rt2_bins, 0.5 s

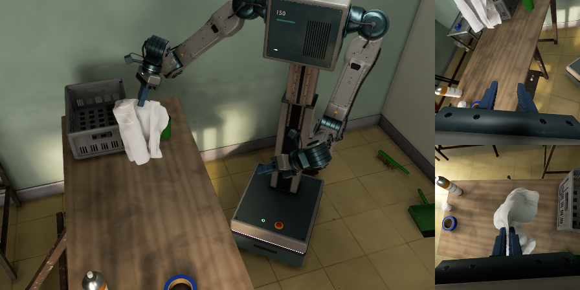R 568 -474 423, 44 -20 -88, -64 -75 -15, 4. L 621 17 309, 0 -77 -64, -70 46 -55, 36. Camera 1558 217 1298, -68 -27 -68, -37 93 0

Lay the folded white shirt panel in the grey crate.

0 94 44 145 69 155 120 241 128 128 128 128 128 128 172
